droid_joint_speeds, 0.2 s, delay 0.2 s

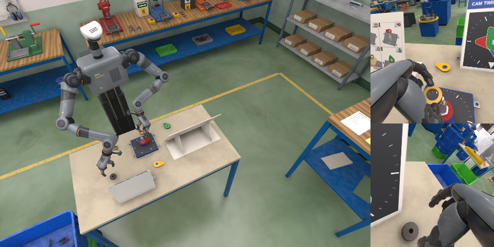R joints 27 45 -49 94 18 -98 116, 562 -315 117, -1 1 -100, 29 -96 -1, 43, tips 17 6 123, 27 86 125, 6 44 75, -13 40 67. L joints 20 43 -69 122 -7 -72 118, 451 19 148, 13 -45 -88, -91 -40 7, 19, tips 18 -21 108, 26 -70 109, 6 -45 67, -13 -42 59. Torso joints 814. Base. Camera 1440 -242 1415, -53 35 -77, 59 81 -4

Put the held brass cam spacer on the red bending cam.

[0.00, 0.00, 0.00, 0.01, 0.00, -0.01, 0.01, 0.55, 0.000, 0.000, 0.000, 0.000, 0.000, 0.000, 0.000, 0.000, 0.000, 0.000, 0.000, 0.000, 0.00, -0.20, -0.08, -0.33, -0.13, 0.12, 0.05, 0.84, 0.000, 0.000, 0.000, 0.000, 0.000, 0.000, 0.000, 0.000, 0.000, 0.000, 0.000, 0.000, 0.000, 0.000, 0.000, 0.00]
